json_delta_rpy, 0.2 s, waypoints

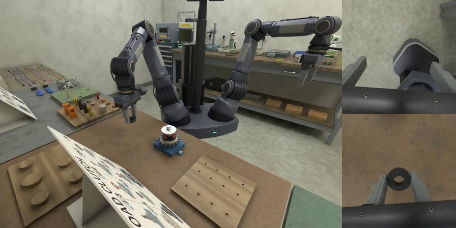R 265 -390 102, 0 0 -100, 81 -59 0, 39. L 271 419 222, 0 0 -100, 48 -88 0, 110. Base. Camera 893 -304 464, -86 13 -49, 15 99 -1

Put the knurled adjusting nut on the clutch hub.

{"right": {"position": {"x": 28.3, "y": 43.0, "z": 11.0}, "rotation": {"roll": -0.1, "pitch": 0.0, "yaw": 9.6}, "grip": 0.26}, "left": {"position": {"x": 0.1, "y": -0.2, "z": 0.1}}}
